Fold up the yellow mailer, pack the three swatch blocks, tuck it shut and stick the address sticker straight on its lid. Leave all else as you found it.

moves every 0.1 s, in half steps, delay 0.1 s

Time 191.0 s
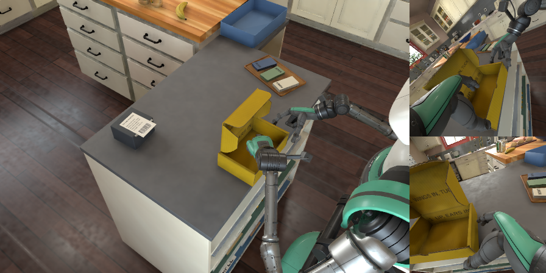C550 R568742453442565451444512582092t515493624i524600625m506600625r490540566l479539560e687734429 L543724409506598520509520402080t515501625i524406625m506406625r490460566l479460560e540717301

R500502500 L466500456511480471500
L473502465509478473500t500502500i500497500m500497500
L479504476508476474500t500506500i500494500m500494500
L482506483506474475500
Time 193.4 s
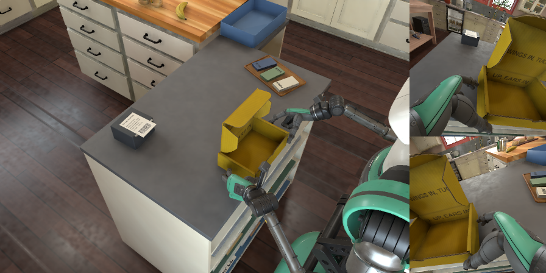C550 R565743456442565451444512582092t515493624i524600625m506600625r490540566l479539560e684735430 L529743407534563569593487466092t515507624i524400625m506400625r490460566l479460560e574733291

R480500556 L482498555
R478500557500498500500 L483498556
R478500557 L482500555500498500500
R479498554 L482500555
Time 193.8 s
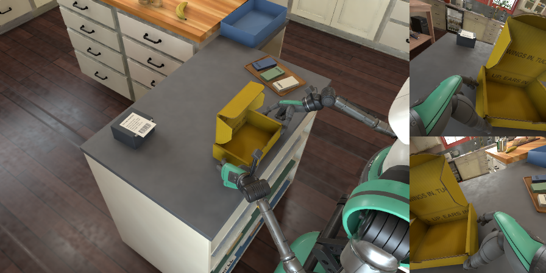C550 R560743468442564450443512582092t515493624i524600625m506600625r490540566l479539560e678734438 L525743419534564570593488466092t515507624i524400625m506400625r490460566l479460560e569736302

R479498554 L482498555
R479500554 L482498555
R480500556500500500500 L482500555500498500500
R479500554 L482500555
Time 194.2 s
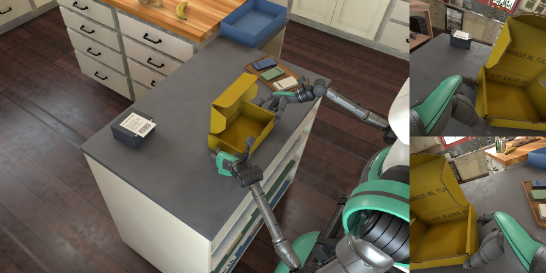C550 R555743480442564450443513581092t515493624i524600625m506600625r490540566l479539560e671733445 L521743431533564570594487467092t515507624i524400625m506400625r490460566l479460560e565737315

R479500554 L482498555
R482500552500498500500 L482498549
R499498531 L493500518
R519498505 L506500485
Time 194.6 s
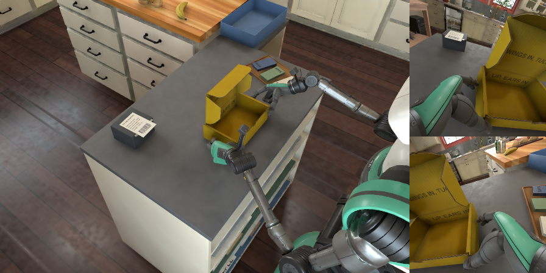C550 R551743491443564449442513581092t515493624i524600625m506600625r490540566l479539560e664730451 L517743442533564570594487467092t515507624i524400625m506400625r490460566l479460560e561736327

R522498493 L509498478
hold
hold
hold
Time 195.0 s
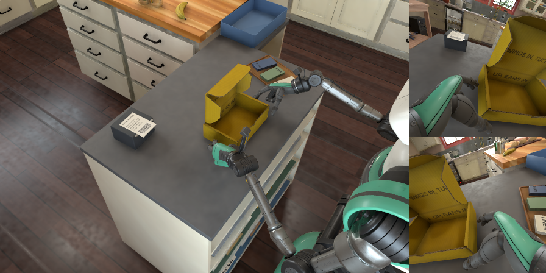C550 R555743491443564449442513581092t515493624i524600625m506600625r490540566l479539560e667730451 L519743439532564570594488468092t515507624i524400625m506400625r490460566l479460560e562736324

L500500500
hold
hold
R502496496
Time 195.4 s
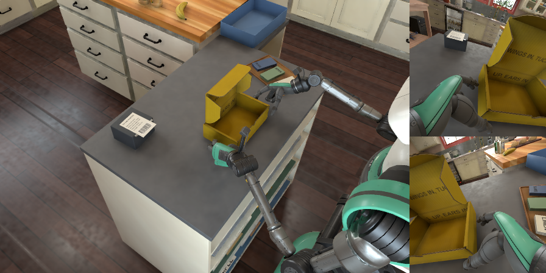C550 R555743491443564449442513581092t515493624i524600625m506600625r490540566l479539560e667730451 L518743439533564570594488468092t515507624i524400625m506400625r490460566l479460560e562736324

R503496498
hold
hold
R515460513t500502500i500497500m500499500 L491460482
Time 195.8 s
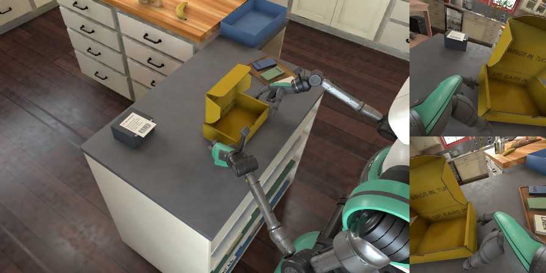C550 R555742490443564449442513581092t515493624i524600625m506600625r490540566l479539560e667730451 L518743439533564570594488468092t515507624i524400625m506400625r490460566l479460560e562736324

R530422530503500498500t500507500i500492500m500493500 L482422463500500503500
R541420539510502490500t500511500i500489500m500488500 L476418453495508514500
R545444541517502479500t500509501i500496501m500496500r500500499l500500499 L475436451491514522500
R542468541520502474500t500500499i500498500m500499500r499500500l501500500 L476458456490518526500
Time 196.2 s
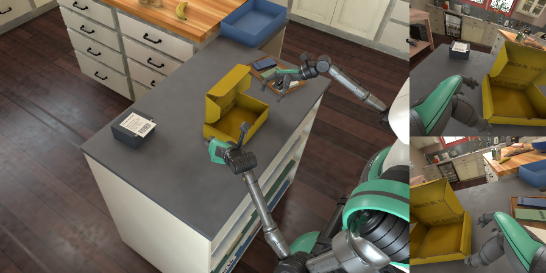C550 R562729497446570453444512582074t515502625i524591625m506591625r490540566l479539560e669726456 L514730431530567567593493465092t515507624i524400625m506400625r490460566l479460560e558734321

R538484539521502471500t500502500i500498500m500497500r499500500 L479474460489520529500
R535492539522504470500t500512500i499493500m500492499r500500499l500500499 L481484462490520530500
R536494538524504472500t500501500i500499500m500499500r501500500l500500501 L482484463490520530500
R535496536524502472500t500506500i500496500m500497500l500501500 L482486463489520529500
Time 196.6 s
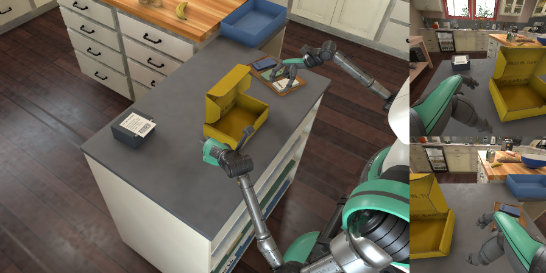C550 R571726507462587468449509585062t515510625i523587626m506587625r490540566l479539559e672717464 L509725422524578558587510451092t515507624i524400625m506400625r490460566l479460560e550729313

R535496536522502470500t500495500i500502500m500501501l500500501 L482484463489520529500
R535496536522502470500 L482484463489520529500
R535496536524502472500i500502500m500501500 L483486465489520529500
R535496536524504472500 L483486465489520529500
